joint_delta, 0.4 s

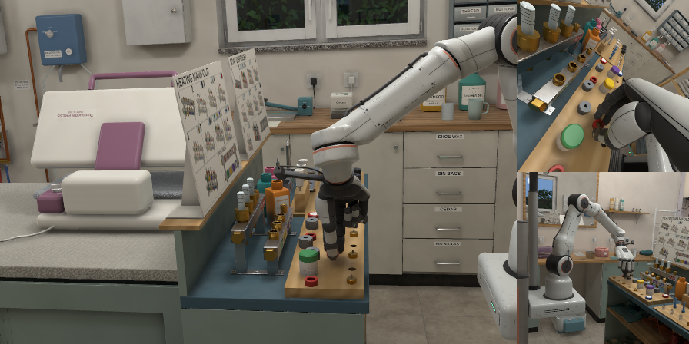R joints -24 13 108 -62 95 100, 524 65 924, 0 0 -100, -4 -100 0, 17, tips 21 44 177, 34 83 178, 8 82 178, -14 58 83, -30 58 75. Torso joints 441. Base. Camera 450 1349 1435, 17 -95 -25, -98 -17 -5

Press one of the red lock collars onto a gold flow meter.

R513470422454569356485t503526492i497488496m500488495r499502497l500502498 B500500500
